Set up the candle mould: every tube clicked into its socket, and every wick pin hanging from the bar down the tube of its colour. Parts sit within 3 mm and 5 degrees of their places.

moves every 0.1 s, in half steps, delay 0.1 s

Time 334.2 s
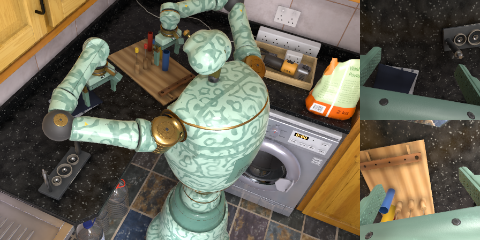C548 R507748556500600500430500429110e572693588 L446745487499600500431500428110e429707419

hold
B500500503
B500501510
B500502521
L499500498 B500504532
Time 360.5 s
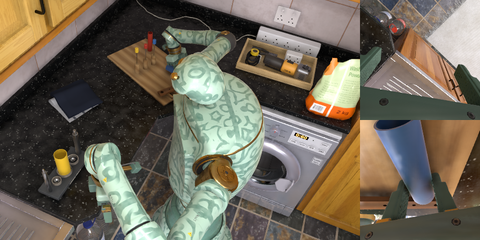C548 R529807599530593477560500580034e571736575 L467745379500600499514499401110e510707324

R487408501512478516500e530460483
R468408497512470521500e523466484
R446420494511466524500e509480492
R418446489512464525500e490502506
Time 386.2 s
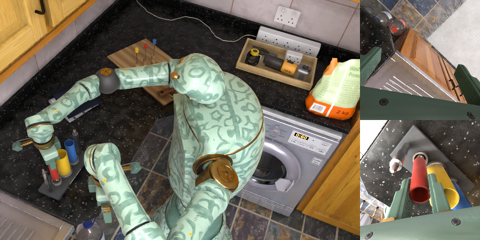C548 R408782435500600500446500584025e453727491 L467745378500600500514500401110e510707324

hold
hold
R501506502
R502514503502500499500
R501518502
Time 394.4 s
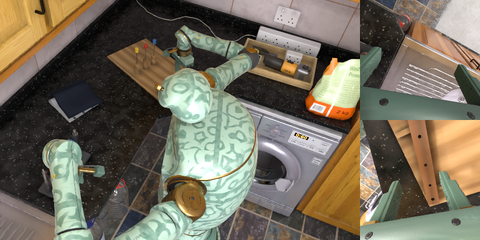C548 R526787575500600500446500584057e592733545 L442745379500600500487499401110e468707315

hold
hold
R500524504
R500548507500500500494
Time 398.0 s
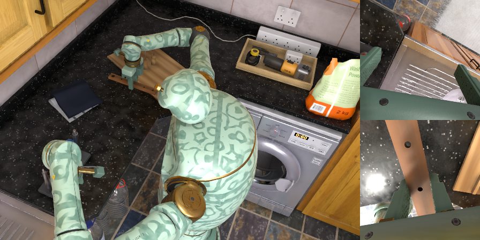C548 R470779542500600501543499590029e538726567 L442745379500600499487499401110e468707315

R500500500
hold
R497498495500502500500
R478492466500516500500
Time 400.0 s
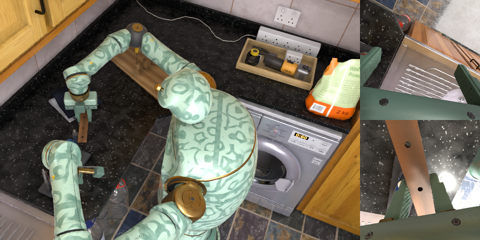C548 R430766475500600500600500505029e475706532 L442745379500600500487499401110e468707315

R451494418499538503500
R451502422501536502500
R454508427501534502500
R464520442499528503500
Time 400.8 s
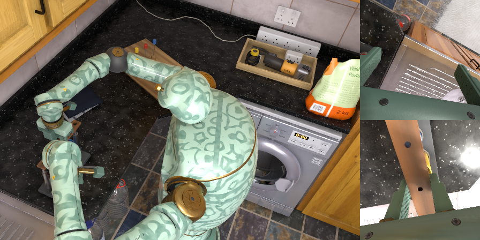C548 R414771448500600500592500462029e461712503 L442745379500600500487499401110e468707315

hold
hold
hold
R496504498500502500500
R494508494
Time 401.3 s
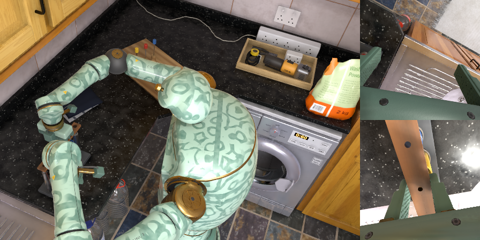C548 R414773448500600500592500462029e461713503 L442745379500600500487500401110e468707315

R494506494
R497504495
R499508498
R500512500
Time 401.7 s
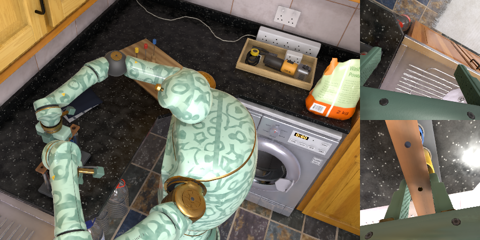C548 R413775447500600500592500461029e461714501 L442745379500600500487500401110e468707315

R503516501
R502518499
R500518500
R500514500
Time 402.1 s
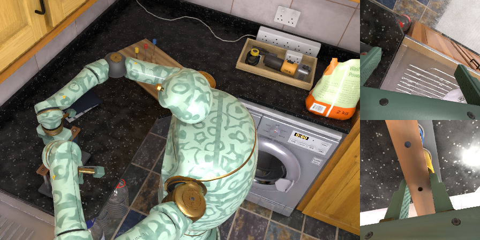C548 R413778447500600500592500461029e460716501 L442745379500600500487500401110e468707315

R502510499
R502506499
hold
hold
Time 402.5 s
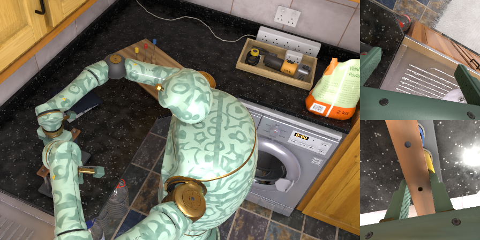C548 R412780447500600500592500461029e460717501 L442745379500600500487500401110e468707315

R500498500
hold
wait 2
R500500500500500500511
hold
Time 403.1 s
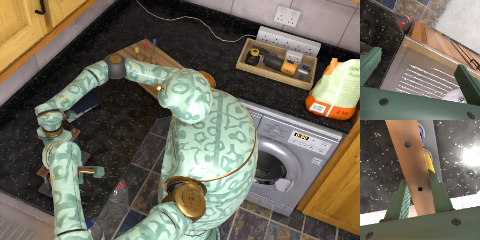C548 R412780447500600500592500461029e460717501 L442745379500600500487500401110e468707315

hold
hold
R504488502
R506464506
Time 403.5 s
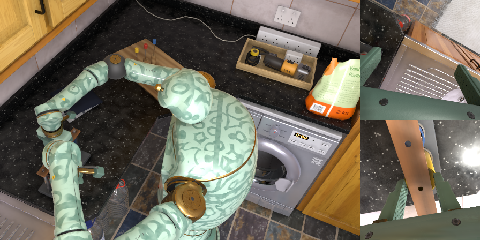C548 R412780447500600500592500461040e460717501 L442745379500600500487500401110e468707315

R510446522
R521444553500498500500
R532454581500496500500
R539466595500496500500
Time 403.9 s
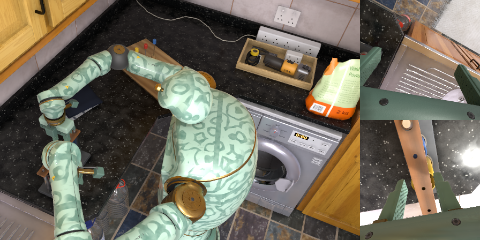C548 R415770455500600500592500462040e462711507 L442745379500600500487500401110e468707315

R542474601501496497500
R542480601501496497500
R540484602500496500500
R540486602500496500500
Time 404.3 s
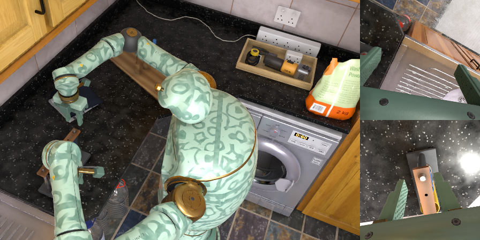C548 R425764479499600500594501465040e475707532 L442745379500600500487500401110e468707315

R541488603501496497500
R541488603501494497500
R543488602
R543488602502496499500
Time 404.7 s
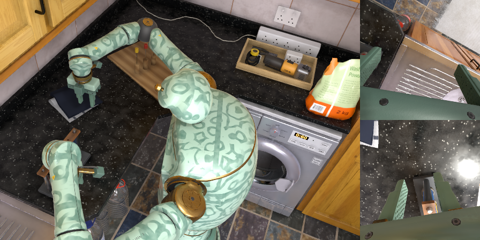C548 R433762501500600500595500468040e489706547 L442745379500600500487500401110e468707315

R543490602502496499500
R540492602502496499500
R541492603502496499503
R541492603502496499500
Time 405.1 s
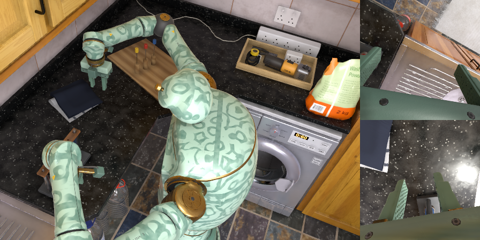C548 R440760520500600500596500471040e501707556 L442745379500600500487500401110e468707315

R541496603502496499500
R541496603502496499500
R541496603500496500500
R541496603501494497500
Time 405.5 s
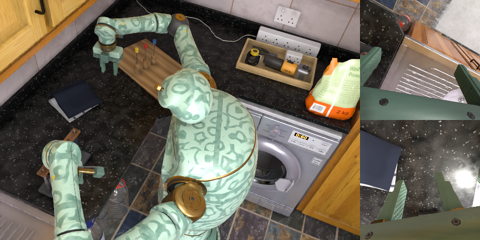C548 R450759545499600500597501474043e520712564 L442745379500600500487500401110e468707315

R541498603
R541498603502496499500
R542498605502496499500
R542498605502496499500
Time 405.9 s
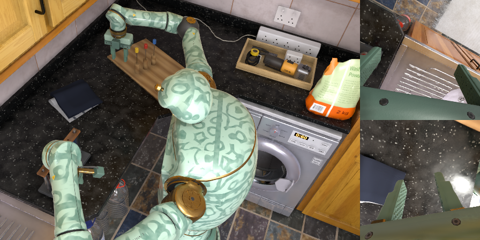C548 R457758564500600499597500477043e527716566 L442745379500600500487500401110e468707315

R541500603502496499500
R541502603502496499500
R543508602502496499500
R540514597502496499500
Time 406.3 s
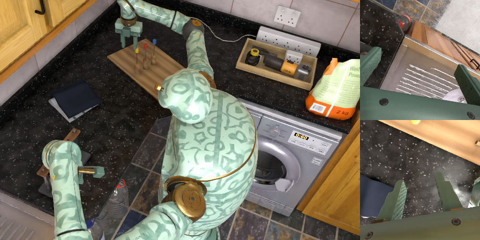C548 R467759589500600499598500480043e534720567 L442745379500600500487500401110e468707315

R535522589502496499500
R529532571
R522538550503498501500
R510542526
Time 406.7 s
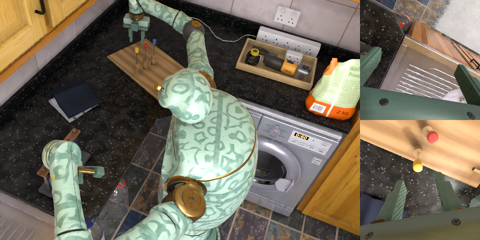C548 R472764603500600499598500482043e534720567 L442745379500600500487500401110e468707315

R503534510
R501518502502500499500
hold
hold
